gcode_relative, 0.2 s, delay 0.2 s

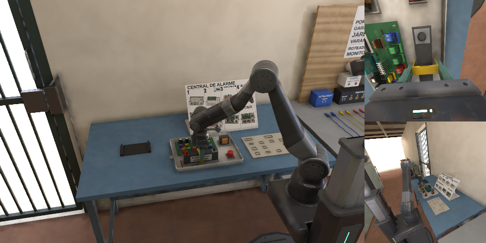R 349 419 877, 0 0 -100, -100 -1 0, 59. Base. Camera -752 668 1771, 84 -12 -53, -17 -99 -3

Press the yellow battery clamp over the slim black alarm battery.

G91 G1 X0.0 Y0.0 Z0.0 A0.0 B0.0 C0.0 S74.2
